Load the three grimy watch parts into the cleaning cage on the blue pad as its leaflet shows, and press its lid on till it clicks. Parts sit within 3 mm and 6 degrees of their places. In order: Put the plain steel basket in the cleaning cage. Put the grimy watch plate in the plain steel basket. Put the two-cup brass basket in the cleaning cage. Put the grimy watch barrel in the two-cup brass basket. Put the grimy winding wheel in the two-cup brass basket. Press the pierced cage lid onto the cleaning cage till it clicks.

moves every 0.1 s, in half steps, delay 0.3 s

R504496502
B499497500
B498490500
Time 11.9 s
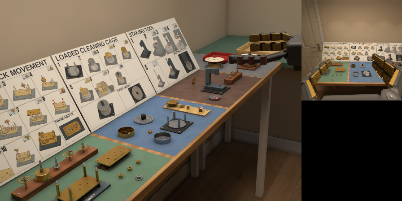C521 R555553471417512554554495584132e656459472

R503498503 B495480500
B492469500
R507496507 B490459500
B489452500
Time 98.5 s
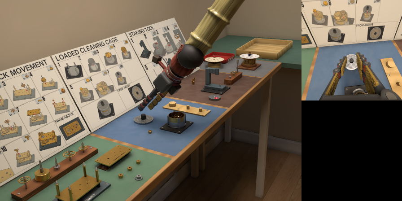C521 R492620554446573541560500580034e600491526

hold
R503496500
R500502503
R494516505500498500500
R491528508
R494528505
R498518504
R504512502
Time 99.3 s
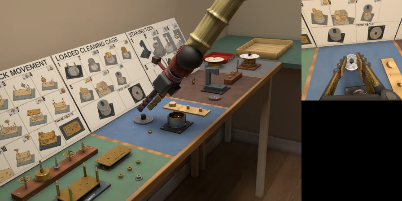C521 R491622555445573541559500580034e599493526

R504504502
hold
hold
R503496503500500500475
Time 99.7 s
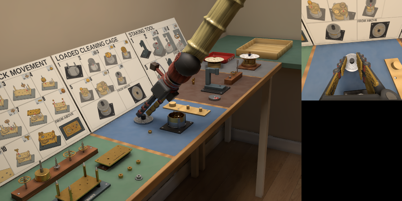C521 R490627555445573540559499581034e597497527

R504498502
hold
R503498500
hold
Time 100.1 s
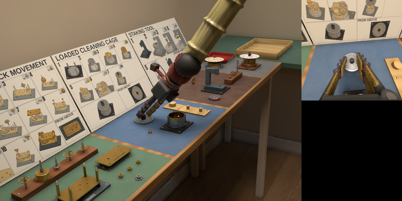C521 R490627556445573540559499581034e597497527

hold
hold
hold
hold
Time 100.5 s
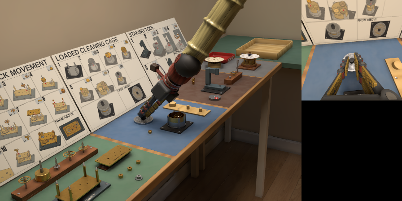C521 R490628555445573540559499581017e597497527

hold
R508476500
R513454496
R523426493
R536420486500498500500
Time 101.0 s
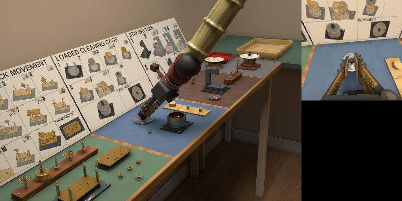C521 R490628555446573540559499581017e597497527

R552432480500488500500
R565456473500476500500
R574482468499470501500
R571496468499472501500
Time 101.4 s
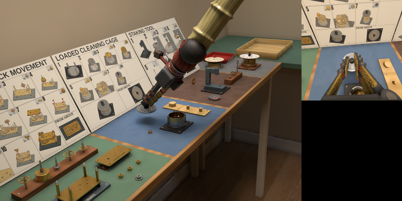C521 R494614553444573540558500582017e603488526

R555510477499482499500
R535516487499490499500
R516514494
R509508498
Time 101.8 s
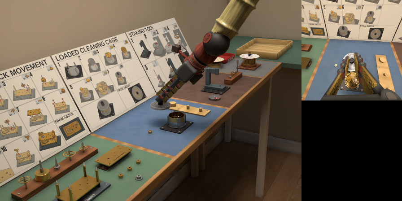C521 R508611547437573528542500591017e617480526

hold
hold
hold
hold
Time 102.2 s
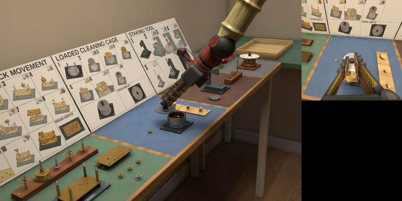C521 R511614546437573526539501592017e620481526

hold
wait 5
R517498495
R530498489
R538500485
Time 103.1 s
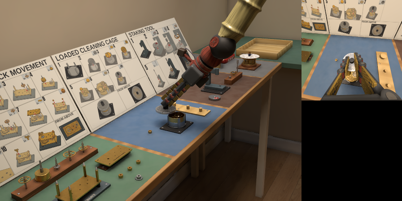C521 R511614546437573526539501592017e620481526

R535498485
R529500487
R523502490
R514502495
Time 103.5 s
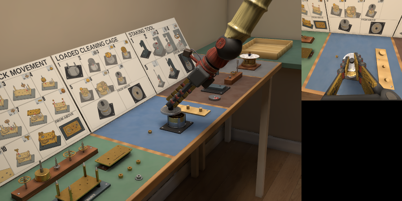C521 R516614543437573526539501592017e623480525

R511504498
hold
R503500500
R501500501
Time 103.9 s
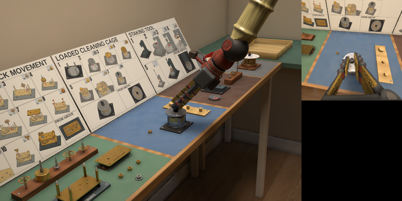C521 R520615541437573527539501592017e625480524

R503502500
R504502502
R504500502
R504500502
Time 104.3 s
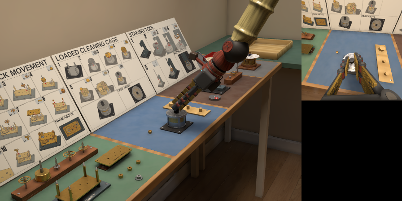C521 R520616541437573526539501592017e625480524

hold
hold
hold
hold
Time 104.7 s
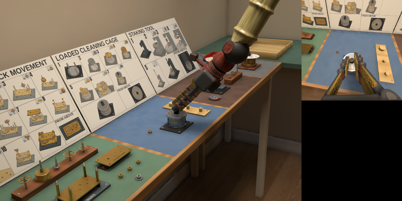C521 R520617541437573526539501592017e624481524

R504500502
R504506502
R504508502
R504510502
R504514502
R504520502
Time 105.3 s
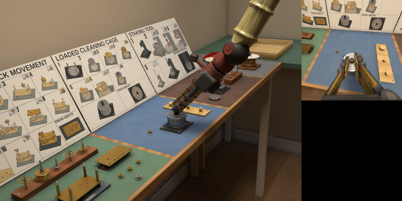C521 R520618541437573527539501592017e624482524

R504524502
R504528502
R501496501499500499500
hold
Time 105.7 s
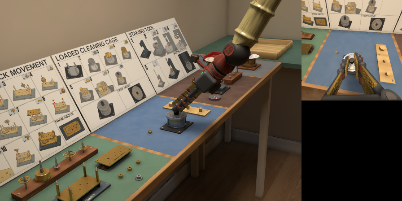C521 R520618541436572527539501592017e624483524

R504494502499500499500
hold
hold
hold
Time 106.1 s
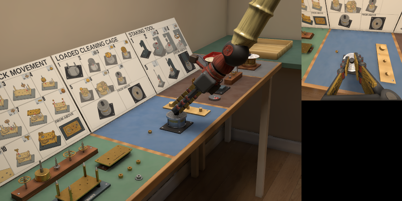C521 R520619541437573527540501592017e624482524

R504492502500500500500
R504490502
hold
R504490502500500500500
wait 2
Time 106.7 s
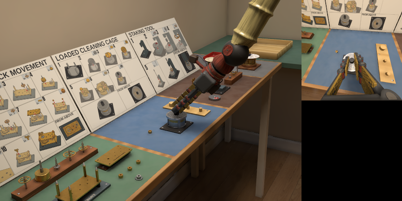C521 R520619541437573527539501592017e624482524

hold
R504496502
hold
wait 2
R501498501
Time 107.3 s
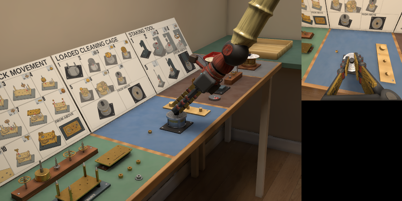C521 R520619541437573526539501592017e624482524

hold
hold
hold
hold
hold
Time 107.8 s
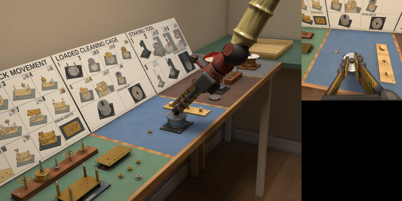C521 R520619541437573526539501592017e624482524

hold
hold
R501498501500500500521
hold
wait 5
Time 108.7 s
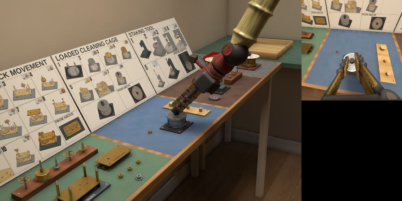C521 R520618541437573527539500592023e623482524

hold
R506494500
R510478499
R519456497
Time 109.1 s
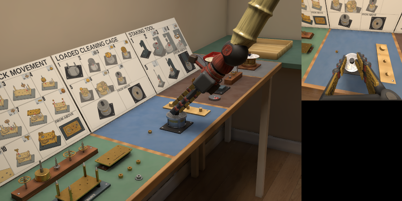C521 R520619541437573527539500592037e623482524

R530434491
R542426484
R549426480
R549432480
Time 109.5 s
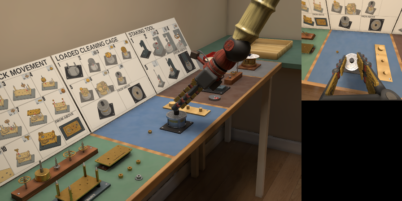C521 R521615541437573527539500592038e626479524

R539448486
R526466490
R514482495
R509488498
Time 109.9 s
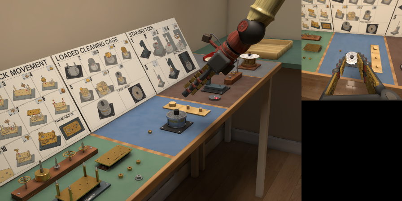C521 R531600537437573527539501592038e637468522

hold
hold
hold
hold
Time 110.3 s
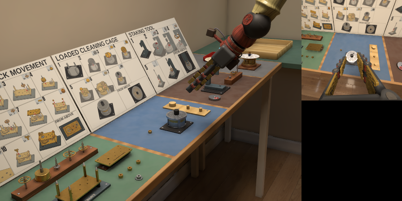C521 R533597536437573527539500592038e641464521

hold
hold
hold
hold
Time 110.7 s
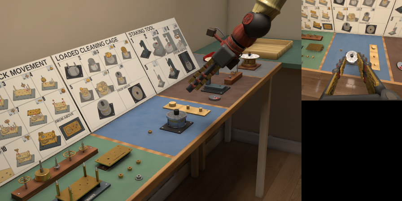C521 R534597536437573527539500592038e642464521

hold
hold
hold
hold
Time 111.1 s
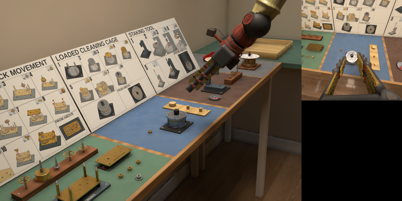C521 R534597536437573527539500592038e642464521

done
